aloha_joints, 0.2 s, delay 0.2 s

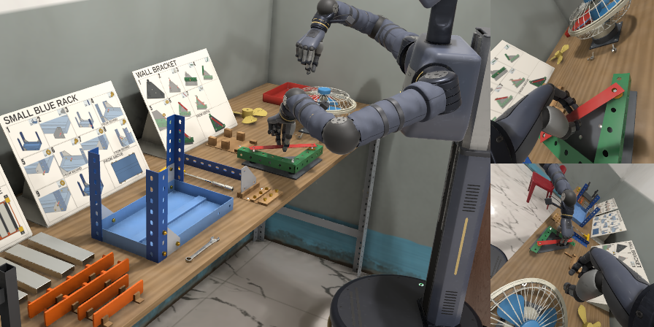R joints 97 76 -75 124 111 -70 -11, 411 -230 1053, 0 1 -100, 50 87 1, 7, tips 15 31 124, 15 63 125, 6 43 74, -10 40 66, -21 39 59. L joints 73 37 -84 108 75 -50 1, 482 8 861, 3 -5 -100, -34 94 -6, 19, tips 15 -30 124, 24 -64 125, 6 -64 125, -10 -42 56, -22 -42 51. Torso joints 634. Base. Camera 464 2002 1638, 6 -92 -39, -99 -9 5
[1.269, 0.645, -1.468, 1.891, 1.302, -0.867, 0.013, 0.20, 0.015, -0.030, 0.124, 0.024, -0.064, 0.125, 0.006, -0.064, 0.125, -0.010, -0.042, 0.056, -0.022, -0.042, 0.051, 1.701, 1.332, -1.316, 2.156, 1.936, -1.228, -0.184, 0.08, 0.015, 0.031, 0.124, 0.015, 0.063, 0.125, 0.006, 0.043, 0.074, -0.010, 0.040, 0.066, -0.021, 0.039, 0.059, 0.634, 0.000, 0.000, 0.000]

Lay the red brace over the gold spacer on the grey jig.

[1.261, 0.644, -1.471, 1.889, 1.293, -0.862, 0.012, 0.05, 0.016, -0.043, 0.120, 0.023, -0.055, 0.123, 0.006, -0.058, 0.123, -0.010, -0.041, 0.057, -0.022, -0.042, 0.051, 1.701, 1.332, -1.316, 2.157, 1.936, -1.228, -0.184, 0.08, 0.015, 0.031, 0.124, 0.015, 0.063, 0.125, 0.006, 0.043, 0.075, -0.010, 0.040, 0.065, -0.021, 0.039, 0.059, 0.634, 0.000, 0.000, 0.000]
